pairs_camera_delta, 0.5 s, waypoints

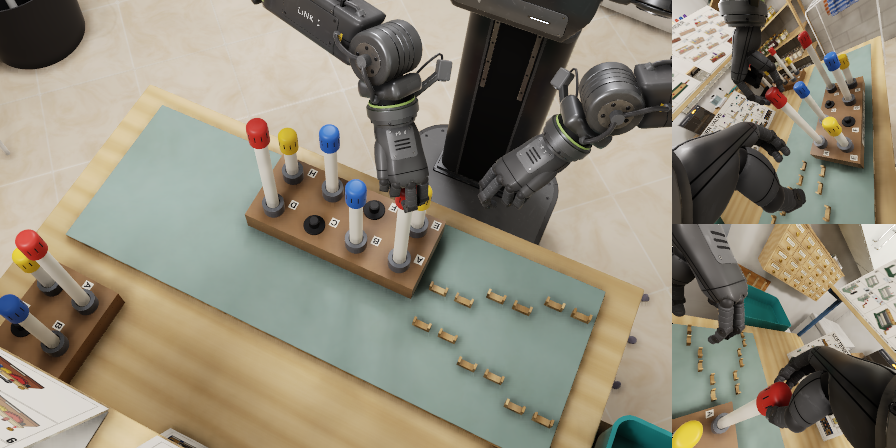R 99 -46 982, 2 47 88, 23 86 -46, 23, tips 12 20 104, 20 55 105, 5 55 105, -9 36 47, -19 35 42. L 242 -46 1009, 2 46 89, 92 -36 16, 42, tips 12 -12 104, 20 -67 105, 5 -67 105, -9 -33 55, -18 -32 50. Base. Camera 1155, -3 -46 -89

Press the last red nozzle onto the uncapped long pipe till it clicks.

R: position x=-1 y=+1 z=-1 rotation rx=+0.6 ry=+0.0 rz=+0.0 grip=+3 thumb thumb_x=+0 thumb_y=-2 thumb_z=+0 index index_x=-1 index_y=+2 index_z=+0 middle middle_x=+0 middle_y=+2 middle_z=+0 ring ring_x=+0 ring_y=-1 ring_z=+0 little little_x=+0 little_y=+0 little_z=+0 | L: position x=-1 y=+3 z=+0 rotation rx=+0.1 ry=+0.1 rz=-0.1 grip=-1 thumb thumb_x=+0 thumb_y=+1 thumb_z=+0 index index_x=+0 index_y=+0 index_z=+0 middle middle_x=+0 middle_y=+0 middle_z=+0 ring ring_x=+0 ring_y=+0 ring_z=+0 little little_x=+0 little_y=+0 little_z=+0 | base forward=+0 left=+0 turn_left=+0.0
